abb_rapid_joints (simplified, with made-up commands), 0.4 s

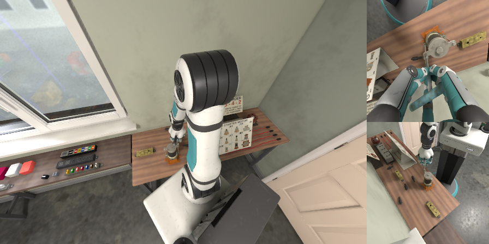R joints 22 6 145 1 22 -11, 374 -127 294, 11 -4 -99, 97 -21 12, 2, tips 0 -8 146, 9 -3 146, 6 8 147, -5 8 147, -8 -2 146. Torso joints 866. Base. Camera 0 136 1008, 49 -42 -76, -65 -76 0
MoveAbsJ [22.4,6.4,144.6,1.2,22.1,-11.1], v10, fine, tool0;
g_MoveTo 2.1;
Set_thumb [0.0,-8.3,145.6];
Set_index [8.6,-3.1,145.9];
Set_middle [5.9,7.6,147.0];
Set_ring [-5.2,7.6,146.6];
Set_little [-8.1,-2.2,146.3];
Set_torso [865.6];
Set_base [0.0,0.0,0.0];

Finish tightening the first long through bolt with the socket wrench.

MoveAbsJ [21.9,6.9,143.8,-1.0,23.5,-1.8], v30, fine, tool0;
g_MoveTo 20.7;
Set_thumb [0.0,9.5,133.7];
Set_index [-14.4,11.7,125.9];
Set_middle [-15.0,-17.5,121.0];
Set_ring [9.9,-20.4,121.6];
Set_little [19.8,2.9,125.3];
Set_base [0.1,-0.1,0.0];
